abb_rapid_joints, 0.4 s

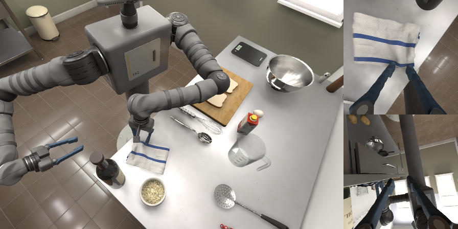R joints 116 129 -128 106 -92 126 -153, 150 -425 14, -4 92 -38, -100 -4 0, 38. L joints 86 -7 -92 106 -133 104 24, 318 -178 21, 7 -10 -99, -83 -56 0, 33. Camera 630 -335 815, -36 39 -85, 64 76 8
T_ROB_R: MoveAbsJ [115.5,129.4,-128.5,106.1,-91.6,126.5,-153.1], vmax, fine, tool0;
T_ROB_R: g_MoveTo 38.0;
T_ROB_L: MoveAbsJ [85.7,-6.8,-91.8,105.7,-133.3,104.0,24.4], vmax, fine, tool0;
T_ROB_L: g_MoveTo 32.6;

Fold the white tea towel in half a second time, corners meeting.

T_ROB_L: MoveAbsJ [85.2,-6.6,-92.3,106.2,-133.6,103.8,24.9], vmax, fine, tool0;
